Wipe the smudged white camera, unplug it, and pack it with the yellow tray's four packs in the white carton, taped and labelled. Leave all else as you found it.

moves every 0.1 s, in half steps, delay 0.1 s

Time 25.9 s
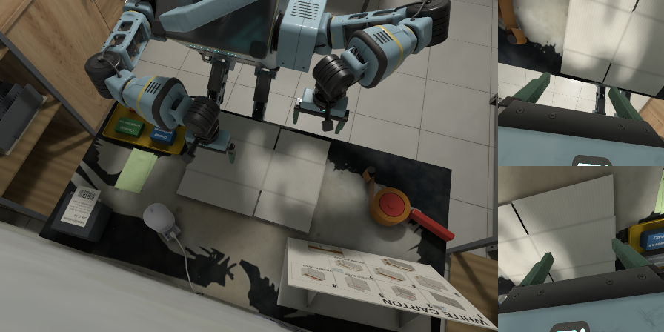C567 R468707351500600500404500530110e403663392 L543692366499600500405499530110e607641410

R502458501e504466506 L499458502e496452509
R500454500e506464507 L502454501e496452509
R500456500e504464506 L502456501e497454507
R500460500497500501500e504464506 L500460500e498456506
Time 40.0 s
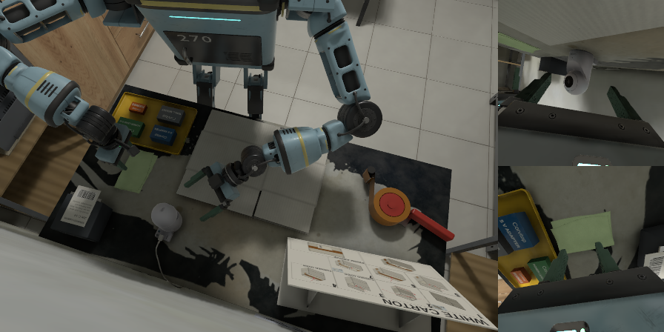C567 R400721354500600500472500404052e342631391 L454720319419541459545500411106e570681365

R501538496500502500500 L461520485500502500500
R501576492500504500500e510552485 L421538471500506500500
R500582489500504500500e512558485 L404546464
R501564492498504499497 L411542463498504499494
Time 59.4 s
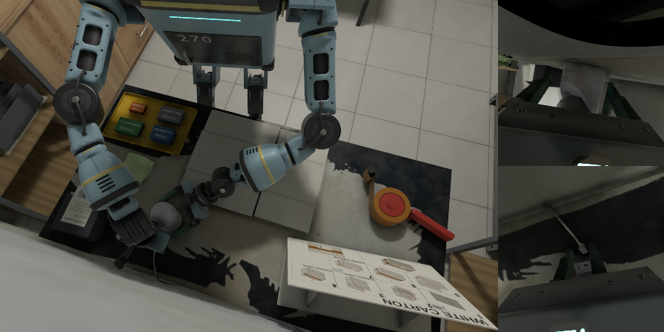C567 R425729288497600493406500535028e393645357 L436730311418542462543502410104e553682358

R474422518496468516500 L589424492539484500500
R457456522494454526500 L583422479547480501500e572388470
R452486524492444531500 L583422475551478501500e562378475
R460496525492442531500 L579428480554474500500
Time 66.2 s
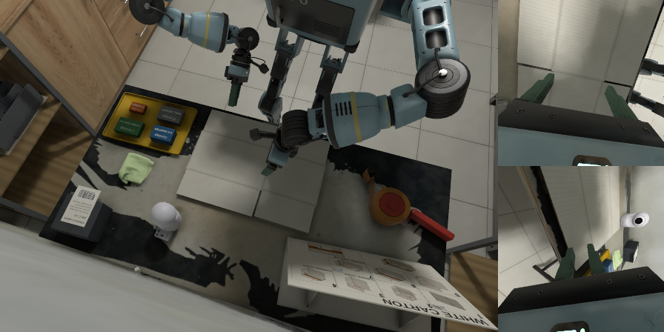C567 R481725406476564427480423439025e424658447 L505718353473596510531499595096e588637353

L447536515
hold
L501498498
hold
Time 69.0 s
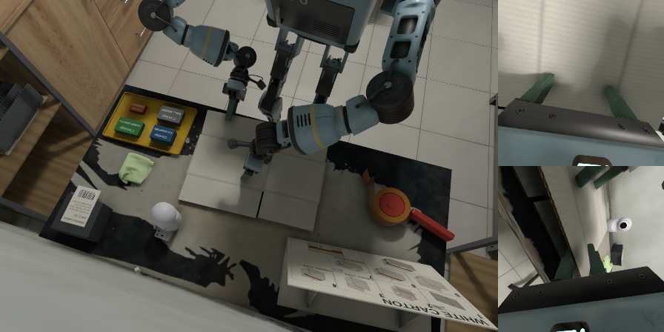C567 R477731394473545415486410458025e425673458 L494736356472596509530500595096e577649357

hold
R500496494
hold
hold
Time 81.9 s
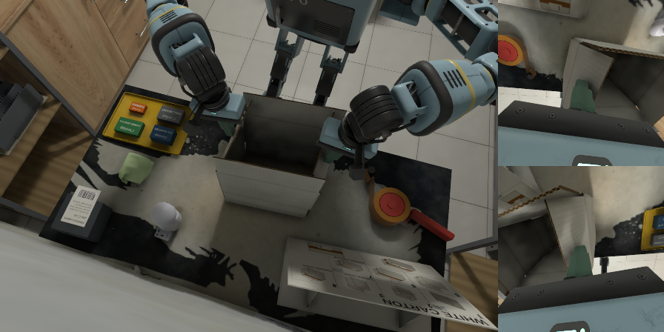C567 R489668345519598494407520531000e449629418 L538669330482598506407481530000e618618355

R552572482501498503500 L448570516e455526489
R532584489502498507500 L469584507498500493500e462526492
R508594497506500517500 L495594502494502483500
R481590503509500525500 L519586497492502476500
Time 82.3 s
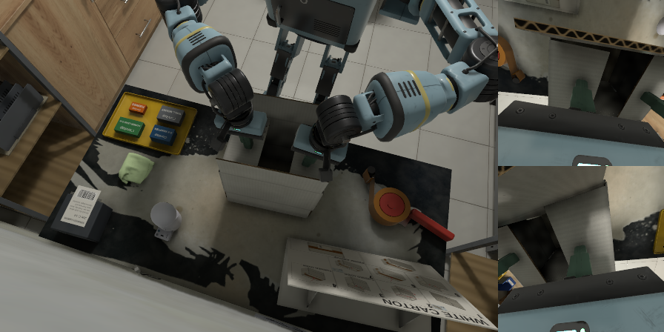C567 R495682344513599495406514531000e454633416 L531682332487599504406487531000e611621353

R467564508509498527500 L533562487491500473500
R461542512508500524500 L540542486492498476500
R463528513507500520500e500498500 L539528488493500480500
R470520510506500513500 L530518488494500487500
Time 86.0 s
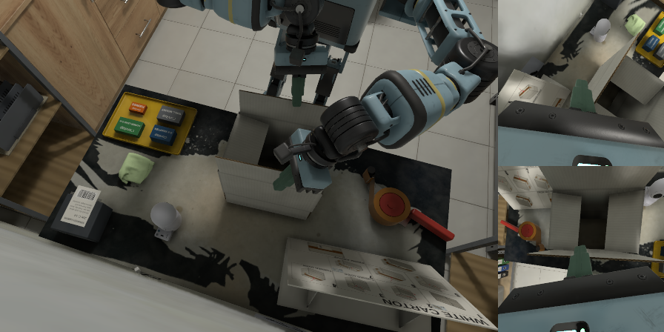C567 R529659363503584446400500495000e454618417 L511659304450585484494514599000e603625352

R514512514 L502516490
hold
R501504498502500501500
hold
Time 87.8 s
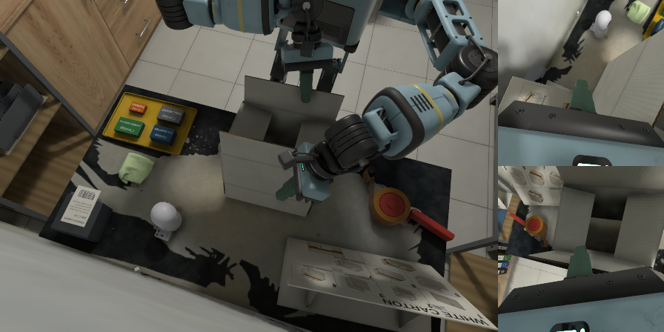C567 R531661363506581442400500491000e455629415 L514662308449584483500519598000e609625352

R480510432470500499500 L522508569
R477528428458500496500 L518524563e541500505
R477550433452500496500 L517538556
R481560445452500496500 L514542542
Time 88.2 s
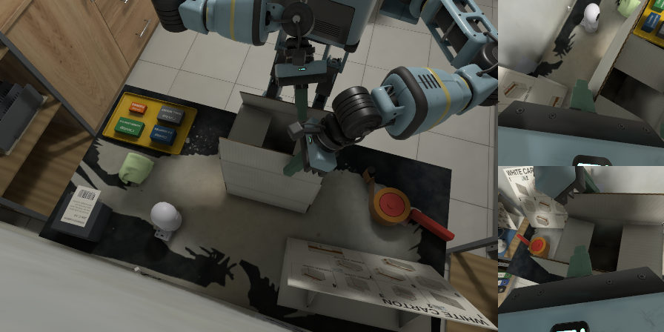C567 R527662350508563423400500490000e451633417 L517665321448584483500520598000e617625353

R485560462456500498500 L512546530
R489550474462502498500 L507540520
R491558486469502496500 L504550512
R478532485474502496500e484546519 L501538503
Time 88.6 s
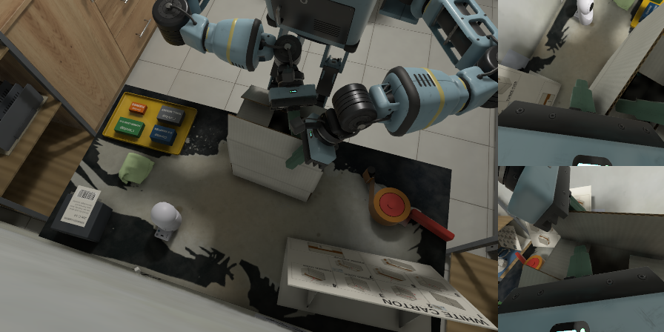C567 R525672343509538408401500490000e448648420 L520672327449584483500519598000e622628354

R460534476479502498500e477534521 L499542497
R444534467e471532525 L495542491
R434540465e467528530 L494534487
R496506494500500500510 L494506493501500498500
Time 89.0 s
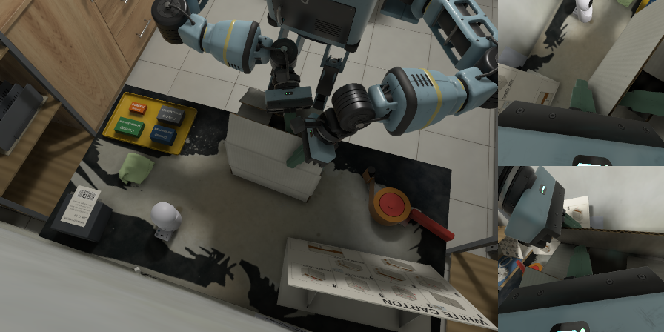C567 R520670339507533406400502493000e446648422 L520675328450585482499520598000e621629354

R511506504500496500505 L496502500503502499500
R509498495485492500500
L499510497
hold
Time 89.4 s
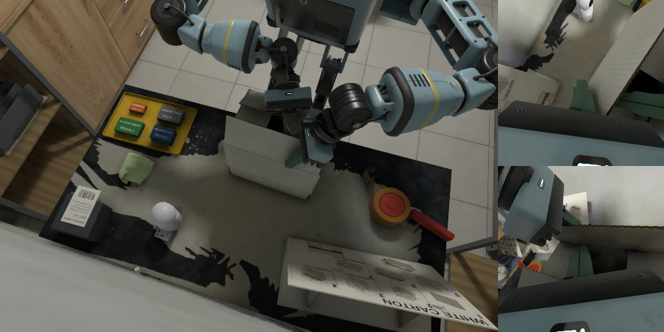C567 R522670341508536407400503493000e447648421 L519674328451586483500519598000e621629354

hold
R506498522 L493486491500504504500
R516490552497500501500e497500501 L488462487500506506500
R519490561503502503500e503494497 L486446497500510506500
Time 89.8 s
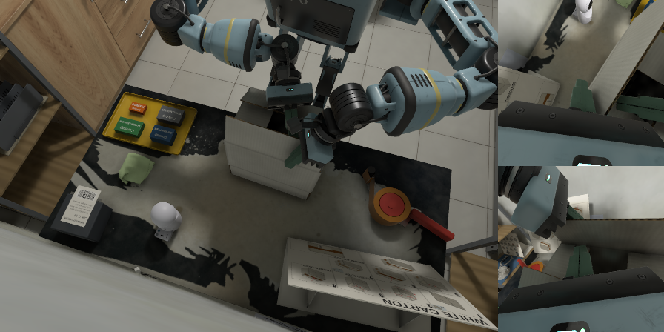C567 R524669344508535407400502492000e447649421 L519672327450585484501519598000e620628354

R519498561509504504500e512494492 L489442511500512506500
R519506561514506503500e520496488 L494462510
R515512553516508504500e522500487
R507510531509506504500e516500491
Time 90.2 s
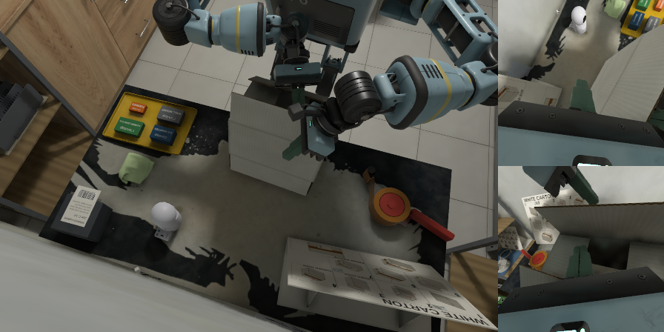C567 R529668360504544410400500496000e450647419 L517662328447584487506519598000e620625354

R501508509504502501500
hold
hold
L500500500
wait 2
L500502500
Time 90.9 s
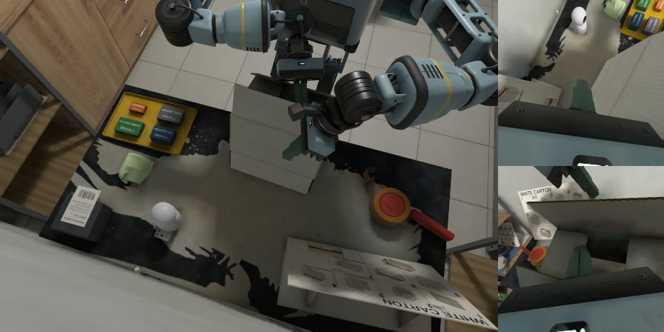C567 R529668361503545411400499496000e451646419 L517662328446583487506519598000e620625354

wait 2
R496496494
R496490490
R494486489
R496486490 L500498500500500500540
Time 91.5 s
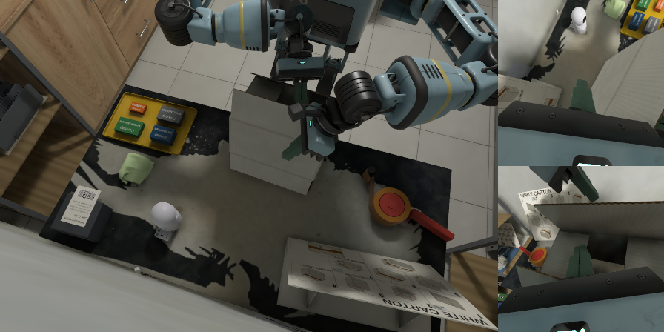C567 R529667360503545411400499496000e451646418 L517662328446583487506519598000e620625354

R495486491 L501482498500500500540
R496482494 L499466497500500500540
R498476495 L499460497500500500532
R499468497 L496460499501502498500
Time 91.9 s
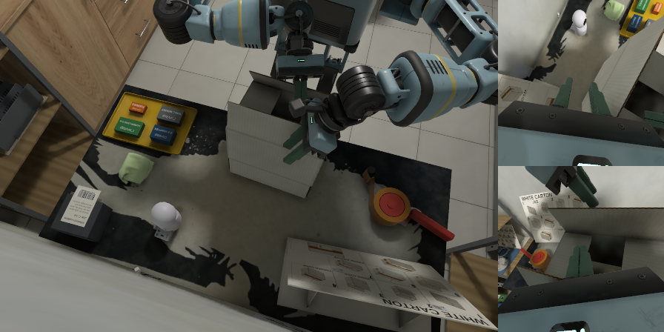C567 R528662359503545411400499496000e450643418 L517656328446583487506519598047e619623354

R499456502509502499500e505464493 L493462512506512491500
R500450504522504500500 L488464530510524485500
R502446505539508500500 L482472551518538475500
R504450510549510500500 L480480561523546468500e416470501
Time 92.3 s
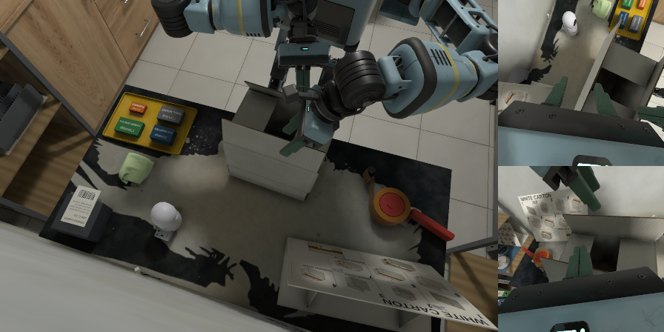C567 R528651360500559420400500500000e454634416 L514648334455589503525509596050e610618353

R503468508532506500500 L488490542515532478500
R500490504511502500500 L496498516
R502500501
hold
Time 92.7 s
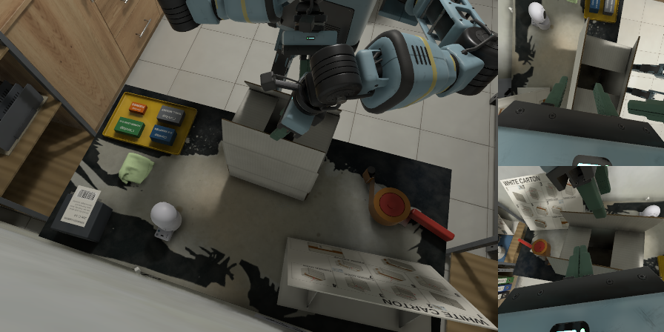C567 R529647361498571429400500502000e457630414 L512647340466593515540500592050e602615354

L501500498
hold
hold
L499502497
hold
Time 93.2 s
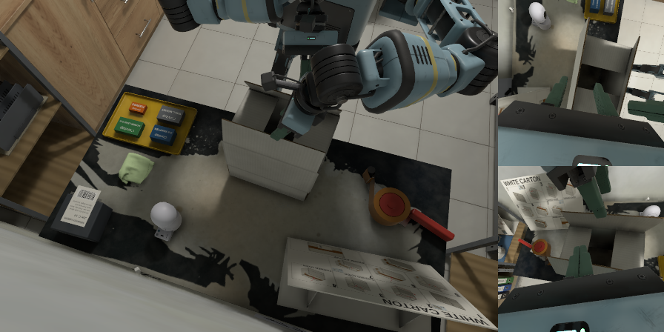C567 R529647361498570429400500502000e457630414 L512647339465593515539500592050e602615354

hold
hold
L499524491500498500494
L498546484
L498554484500498500500
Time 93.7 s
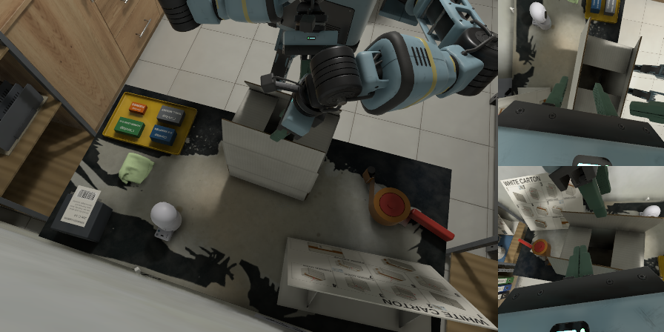C567 R529647361498570429400500502000e457630414 L512651338465593514538500592044e602618353

L497552490500498500500
L498552495
L498546499
L500528500e503508499
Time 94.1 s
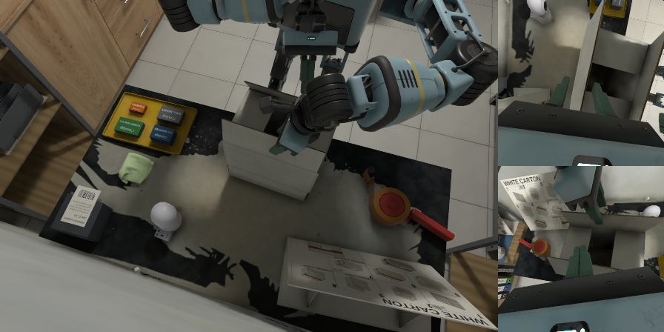C567 R529647361498571429400500502000e457630414 L512662336465593514538500593044e603624352

hold
L500500500
L500502500500500500460
L500500500500500500460
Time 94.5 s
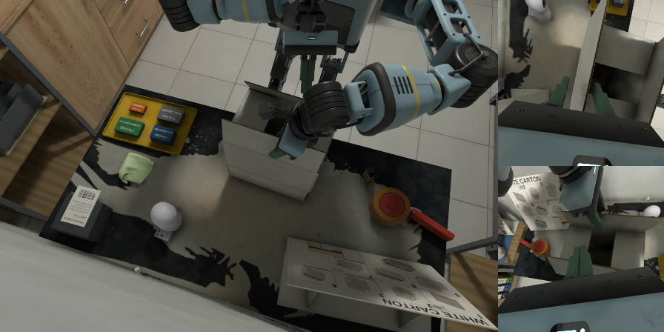C567 R529647361498570429400500502000e457630414 L512665336465593514538500593042e603624352

L500500500500500500465
hold
hold
hold
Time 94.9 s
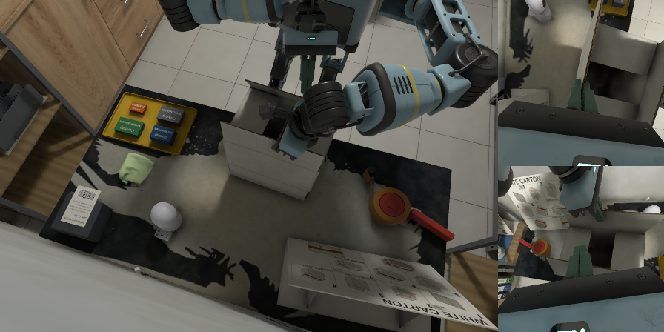C567 R529647361498570429400500502000e457630414 L512665336465593514538500593003e603624352

L499500497
L498496488500498500500
L496492477
L495492468500496500500
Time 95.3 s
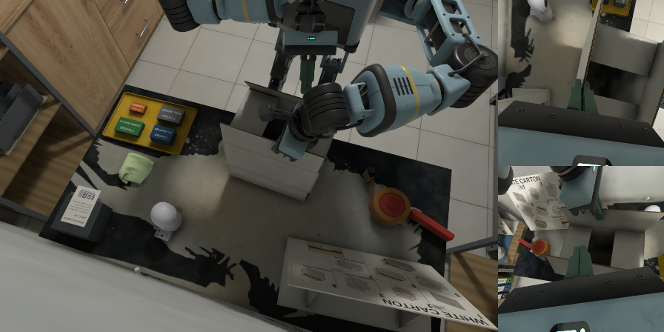C567 R529647361498571429400500502000e457630414 L511664334465593513537501593003e602624352

L496496462502494501500
L497498458502492501500
L498498461
L498504467500496500500
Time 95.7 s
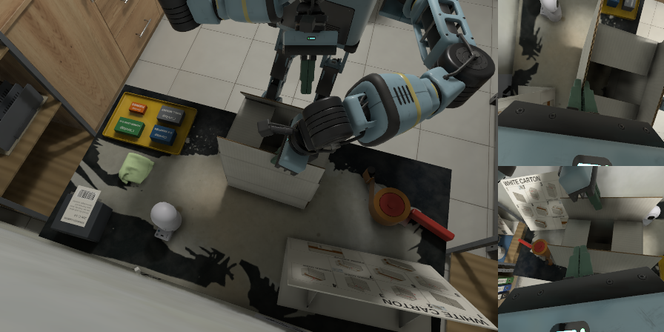C567 R529647361498571429400500502000e457630414 L511663324464593512533500594003e598624353

L496508477500496500500
L498506488
L501502496
hold
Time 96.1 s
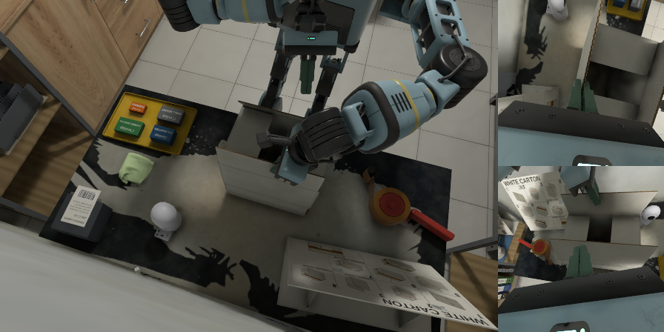C567 R529647361498570429400500502000e457630414 L510665321464593511531501595003e596625353

hold
L500502500501500498523
hold
hold
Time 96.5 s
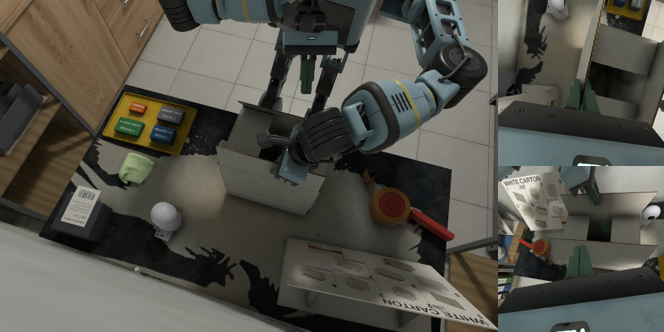C567 R529647361498570429400500502000e457630414 L510665321465593511531500595014e596625353

hold
R500504500 L500492500
R503518499502496501500 L498462499e494476504
R503534497503494499500 L497432497499498504500e495460507
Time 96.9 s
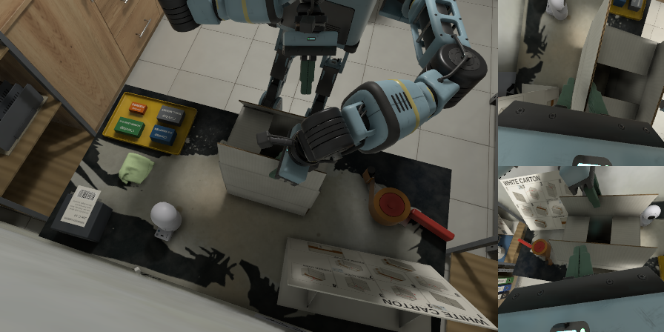C567 R529649361499571430400499501000e457631414 L510661321465593512531500595026e595623353

R503540497501494498500 L507444477490484513500
R505542498500494500500 L517478457480468522474
R508544497502492501500 L523526470480464524500
R505538493502492501500 L521552502482470523500
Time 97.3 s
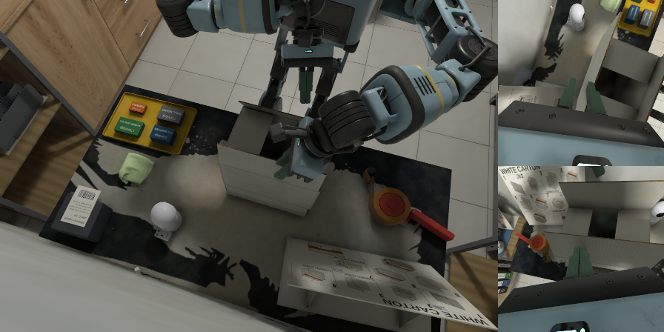C567 R530658360503572430400500496000e456636415 L513656315452587493511514598007e607621353

R497528486498496499500 L520548536489484513500
R492518476490500498500 L520526557
R487524463473500498500 L520532559e543506506
R484536453458500496500e474542516 L518544552e533510504
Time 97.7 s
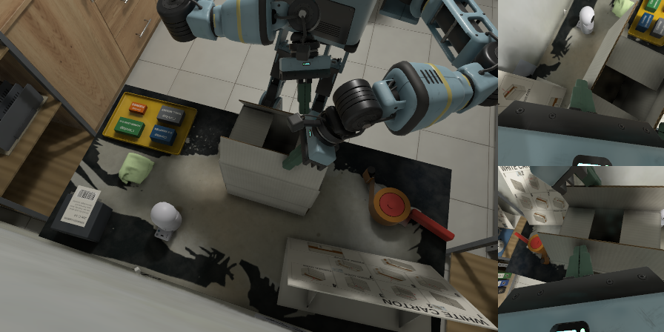C567 R529663354504564423400500494000e453642417 L518663325447583484503520598000e620625354

R485542457456500498500 L515554543e523518503
R487542467460500499500 L510554530e516518502
R490544477465500497500 L506550517e508518501
R488540482469500496500 L504544512e506516500
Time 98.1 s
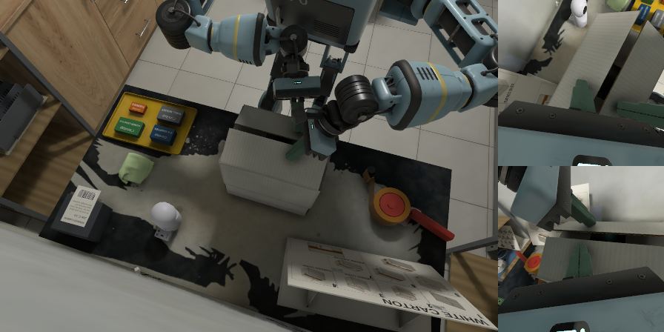C567 R526672347506537407400500494000e450653421 L520673332447584485503520598000e624628355

R476528484481500499500 L502534505e504514500
R464514483491500501500 L501524503e498508499
R458502481 L501512498e498502499
R459502479 L499510497e498502499
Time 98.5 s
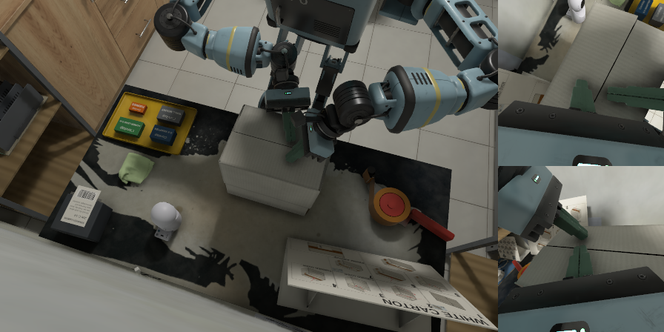C567 R520675344506527404400500494000e445656424 L520677333448584485503520598000e625630355

R466504478 Le498502499
R475508477 L499506497
R482520480
R488526487
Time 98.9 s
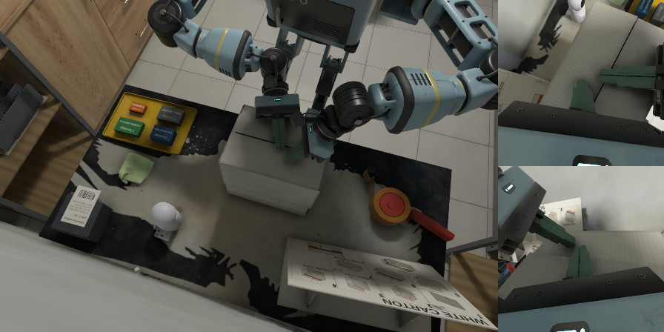C567 R515676340506527404400500494000e442655426 L520678333448584485503519598000e624630355

R491524494 L500504500
R491524494504502500500
hold
hold
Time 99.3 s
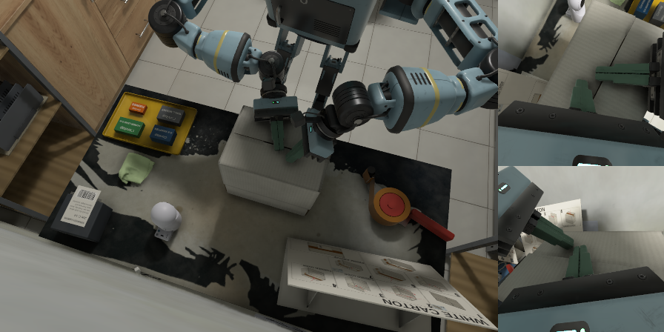C567 R514676339507525403400500493000e442657427 L520678333448584485503520598000e624630355

R493524497 L519476501
L542452504503502499540
L570454491503508499540
L594474479503512497540
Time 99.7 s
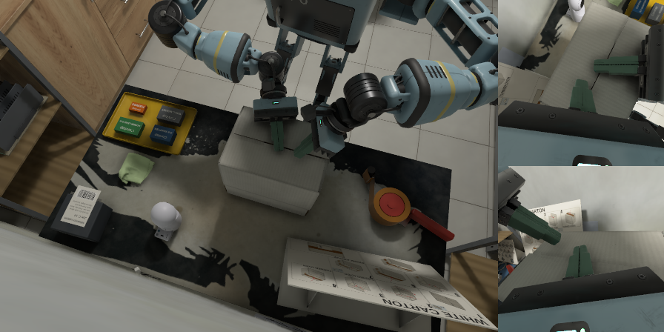C567 R514676339507525403400500493000e442657427 L529670334448584487506519598013e633628357

L609488470506516496540e580500536
L617500467507518494532
L617502465507520494500
L617504465506520496500
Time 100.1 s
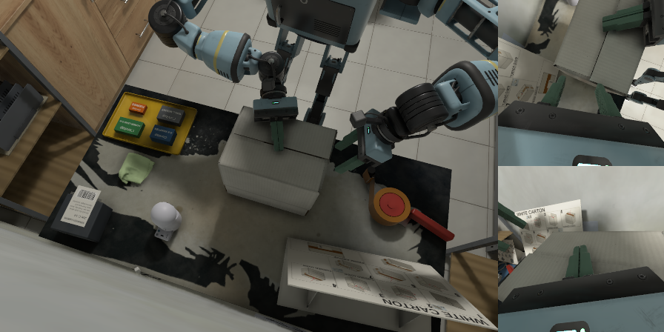C567 R514676339507525403400500493000e442657427 L555669327449586497519515597060e649629366

L617504465506518496500
L617508465507518494500
L613526465507520494500
L608546467508520497500e522506520
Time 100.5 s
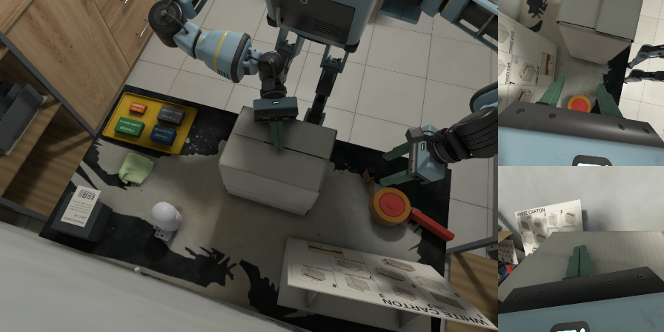C567 R514676339507525403400500493000e442657427 L578670321452587506531511594060e657631371

L597568472507520498500
L586582474505520498500
L578594477506520496500
L575594478507518498500
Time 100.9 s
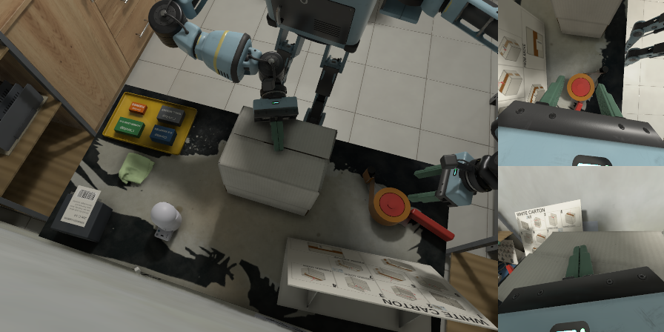C567 R514676339507525403400500493000e442657427 L599686315455587517545506589060e660634374

L577594479507518498500
L575592478505518498500
L566584479505516498500
L559576480503514499500e456530470
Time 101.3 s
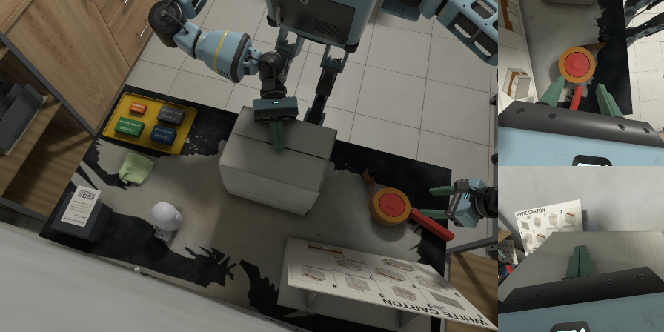C567 R514676339507525403400500493000e442657427 L618708311459587528558501581060e652643368

L547560484503512499500
L523530490
hold
hold
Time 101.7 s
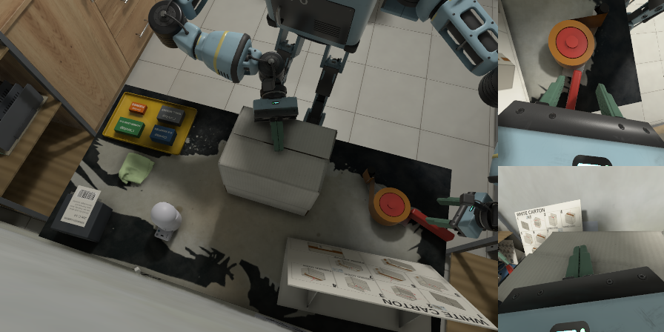C567 R514676338507525403400500493000e442657427 L625716309460586532562500578060e646647365

hold
hold
L490544498
L484584498
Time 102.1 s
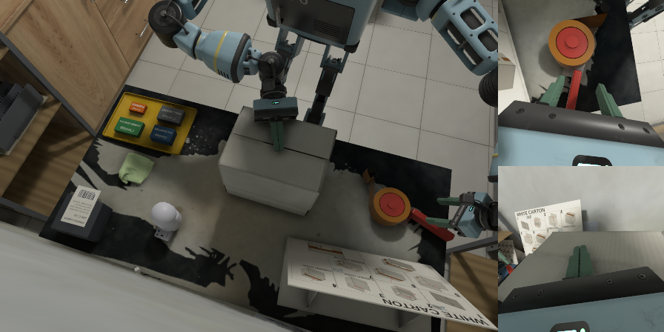C567 R514676339507525403400500493000e442657427 L624720309461587531562500578060e645649364

L480588501500502500500
L482570502
L485552505
L487534506500500500460
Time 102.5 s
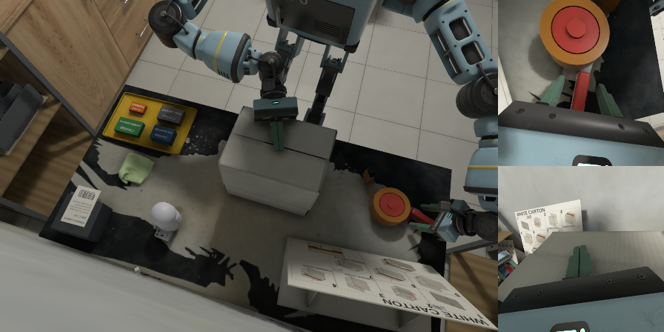C567 R514676338507525403400500493000e442657427 L620736310461586532563500578060e636658363

L493518502500500500460
L496506499500500500460
L498500499501500498462
hold
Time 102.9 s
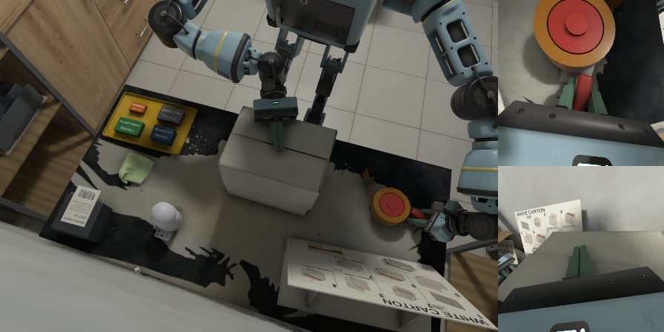C567 R514676338507525403400500493000e442657427 L620738310461587532563500578022e636659363

L501502498500500500500
L499498497
L499478497
L499452497e536460506
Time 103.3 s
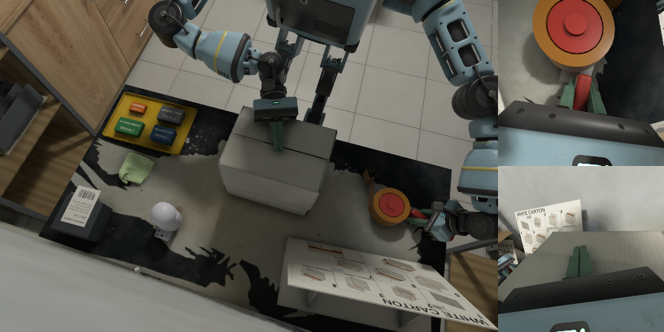C567 R514676338507525403400500493000e442657427 L620737310462587532563500578022e636659363

L501416498e549442511
L500388500e552438516
L499374497501500503500e544440515
L498374499
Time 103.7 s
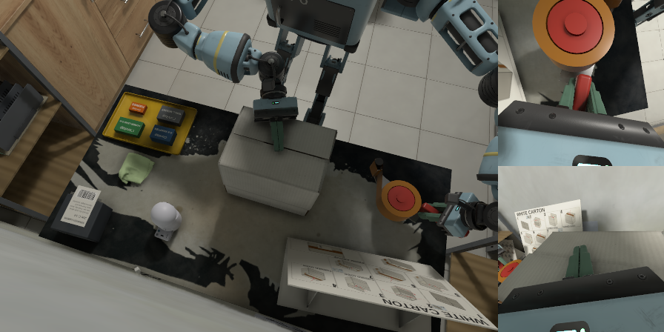C567 R514676338507525403400500493000e442657427 L620714310462587531563500578022e649644366

L498376499499500502500
L494374500497500503500
L483376500488502504500
L471380502477506504500
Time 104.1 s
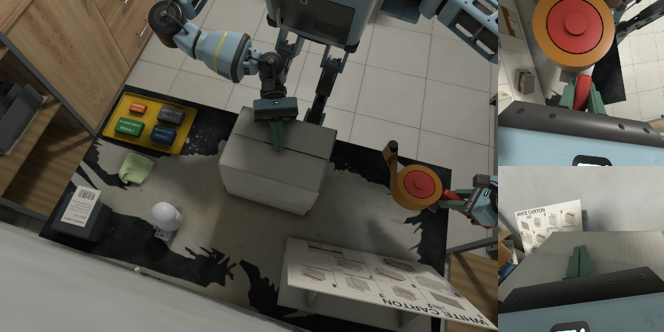C567 R514676338507525403400500493000e442657427 L619690310462588528563503577022e654637369

L459388505463508507500e545464539
L447392505450512508500
L437394507441514509500
L432394508437514512500
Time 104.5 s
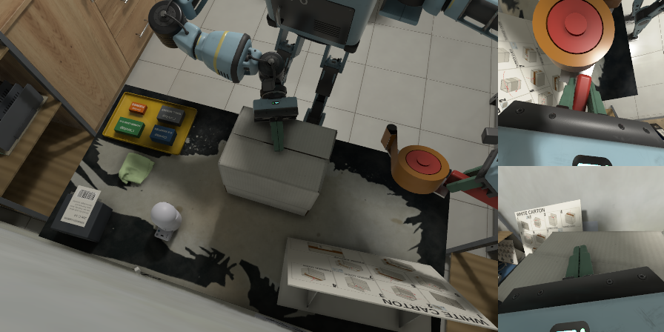C567 R514676338507525403400500493000e442657427 L607662312460592495569534564022e665629379

L430392509435516511500
L430392509435516511500
L428390508435516511500
L429388511435516511500
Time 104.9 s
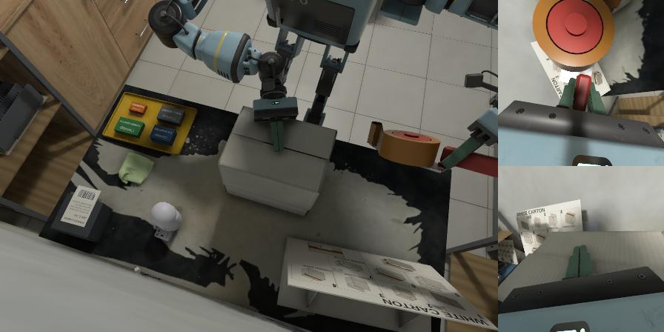C567 R514676338507525403400500493000e442657427 L592638314452576456572563530022e670628385

L428388514434516508500
L425392515437516507500
L413404519445516504500e480482479
L402422526454512497500e463470462
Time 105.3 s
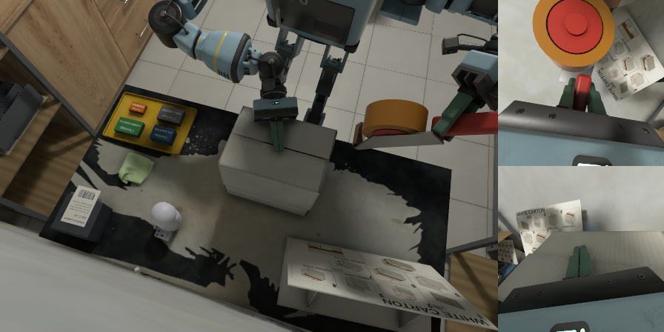C567 R514676338506525403400500493000e442657427 L578617318444550433571570494022e669627384

L393452531470508490500
L385478534482504484500
L383490535488502480500
L382496537493502480500e388444441
